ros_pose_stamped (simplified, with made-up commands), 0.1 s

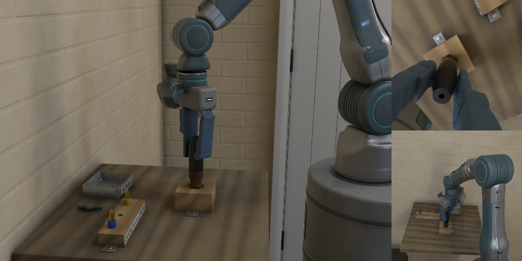R 362 301 122, 0 0 -100, 88 -47 0, 30. Camera -118 1258 449, 43 -87 -25, -90 -44 0
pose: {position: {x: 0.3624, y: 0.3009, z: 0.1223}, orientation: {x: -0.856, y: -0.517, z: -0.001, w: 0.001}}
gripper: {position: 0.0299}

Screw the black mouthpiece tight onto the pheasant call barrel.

pose: {position: {x: 0.3616, y: 0.2988, z: 0.1210}, orientation: {x: -0.892, y: -0.452, z: 0.004, w: 0.001}}
gripper: {position: 0.0013}
